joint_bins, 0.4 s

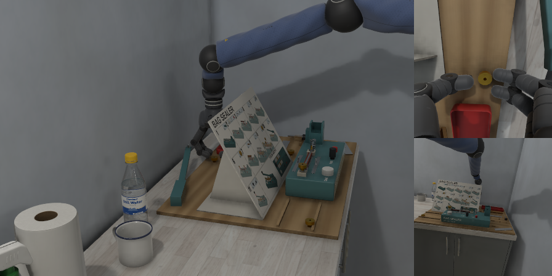R joints 92 15 -126 44 -65 26 111, 1030 -260 34, -1 0 -100, 97 24 -1, 29, tips 0 -26 159, 15 25 160, -15 25 160. Torso joints 828. Base. Camera 119 1112 657, 54 -78 -32, -83 -56 -3

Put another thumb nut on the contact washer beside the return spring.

124 128 129 126 130 126 128 48 128 128 128 128 128 128 128 128 128 128 128 128 128
